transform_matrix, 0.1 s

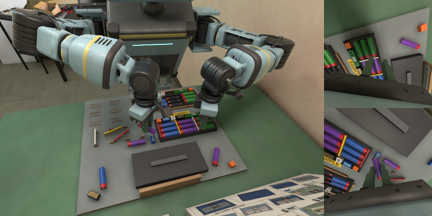R 498 -54 74, 1 0 -100, 78 -63 1, 17. L 504 144 76, -1 0 -100, 93 -36 0, 26. Base. Camera 879 -70 546, -70 12 -71, 14 99 3
right matrix: 0.625 0.781 0.007 0.498 0.781 -0.625 -0.004 -0.054 0.001 0.008 -1.000 0.074; gripper: 0.017
left matrix: 0.357 0.934 -0.005 0.504 0.934 -0.357 -0.001 0.144 -0.003 -0.004 -1.000 0.076; gripper: 0.026
base: 0.000 0.000 0.000

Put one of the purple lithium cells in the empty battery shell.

right matrix: 0.419 0.908 0.000 0.442 0.908 -0.419 -0.002 -0.014 -0.002 0.001 -1.000 0.073; gripper: 0.015
left matrix: 0.095 0.995 0.003 0.563 0.995 -0.095 -0.003 0.171 -0.003 0.004 -1.000 0.077
